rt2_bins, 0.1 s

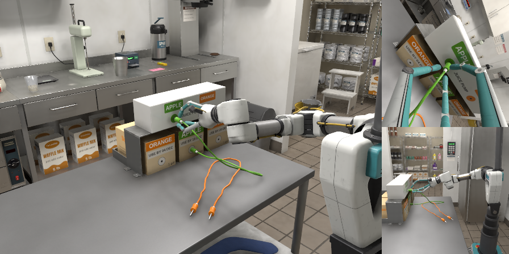R 692 122 208, 92 13 -38, 31 -83 46, 28, tips 0 -20 199, 18 10 199, -19 10 200. Camera -355 718 667, 79 -48 -37, -52 -85 -1

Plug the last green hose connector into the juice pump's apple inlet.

0 128 128 128 129 128 128 227 128 130 128 126 127 128 130 127 128
